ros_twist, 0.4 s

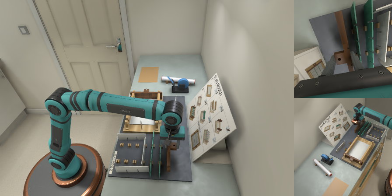R 767 -335 86, 0 0 -100, -96 29 0, 45. Camera 593 -861 845, 10 77 -63, 98 -19 -7

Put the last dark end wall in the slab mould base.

twist: {linear: {x: -0.025, y: 0.038, z: 0.165}, angular: {x: 0.00, y: 0.00, z: -0.28}}
gripper: {position: 0.035}
